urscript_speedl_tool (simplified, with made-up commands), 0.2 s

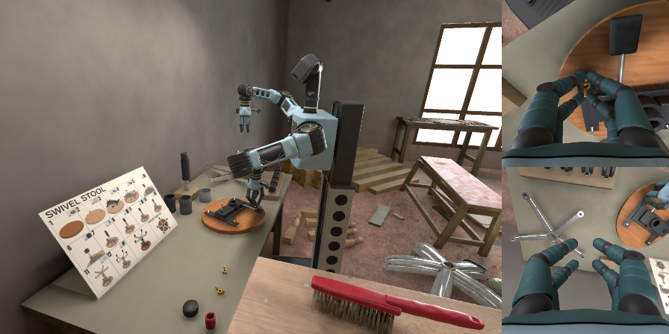R -29 280 1440, 0 100 0, -8 0 -100, 20, tips 19 -18 131, 19 18 131, -19 18 131, -19 -18 131. L 34 602 1148, 0 100 0, -68 0 -74, 0, tips 18 8 130, 19 -6 131, -19 -8 131, -19 7 131. Base. Camera 670, 1 34 94, 100 -2 0

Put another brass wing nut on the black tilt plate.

right: speedl(in_tool([0.000, 0.000, 0.000, 0.00, 0.00, 0.00]), a=5)
right: rq_move(209)
right: set_thumb([0.000, 0.000, 0.000])
right: set_index([0.000, 0.000, 0.000])
right: set_middle([0.000, 0.000, 0.000])
right: set_ring([0.000, 0.000, 0.000])
left: speedl(in_tool([-0.003, 0.001, 0.004, 0.00, 0.00, 0.75]), a=5)
left: rq_move(255)
left: set_thumb([0.000, 0.000, 0.000])
left: set_index([0.000, 0.000, 0.000])
left: set_middle([0.000, 0.000, 0.000])
left: set_ring([0.000, 0.000, 0.000])
set_base([0.000, 0.000, 0.00])
